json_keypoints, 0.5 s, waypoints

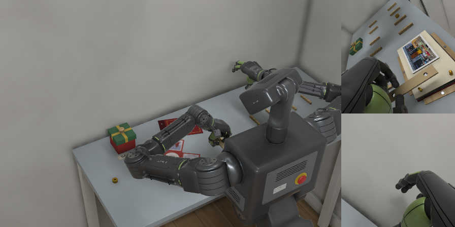R 569 -292 992, 56 -8 -82, 83 12 55, 78, tips 15 0 125, 24 93 126, 7 94 125, -10 40 66, -22 39 60. L 377 -60 869, 0 -2 -100, -6 100 -3, 6, tips 18 -32 107, 18 -60 108, 6 -45 62, -10 -43 56, -22 -41 51. Base. Camera -788 829 2250, 67 -38 -64, -50 -87 0
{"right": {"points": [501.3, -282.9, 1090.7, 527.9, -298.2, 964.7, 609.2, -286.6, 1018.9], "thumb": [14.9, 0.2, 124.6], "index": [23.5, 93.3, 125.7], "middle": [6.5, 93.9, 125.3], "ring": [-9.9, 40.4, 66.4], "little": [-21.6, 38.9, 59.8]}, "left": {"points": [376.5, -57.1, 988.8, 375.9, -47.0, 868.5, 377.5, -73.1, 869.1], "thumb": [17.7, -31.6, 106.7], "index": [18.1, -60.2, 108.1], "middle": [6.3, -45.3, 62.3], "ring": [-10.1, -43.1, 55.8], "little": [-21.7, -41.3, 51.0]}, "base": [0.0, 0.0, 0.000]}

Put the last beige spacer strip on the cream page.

{"right": {"points": [501.2, -282.7, 1091.0, 527.6, -298.0, 964.8, 609.4, -286.3, 1019.3], "thumb": [15.0, -0.3, 124.6], "index": [23.5, 92.8, 125.6], "middle": [6.5, 93.8, 125.2], "ring": [-9.9, 40.4, 65.9], "little": [-21.4, 38.8, 59.8]}, "left": {"points": [362.6, -86.7, 967.3, 362.9, -80.2, 847.0, 363.3, -100.2, 847.6], "thumb": [17.6, -34.6, 105.1], "index": [19.1, -54.8, 105.7], "middle": [6.3, -45.3, 62.2], "ring": [-10.2, -43.4, 55.5], "little": [-21.3, -41.3, 51.0]}}
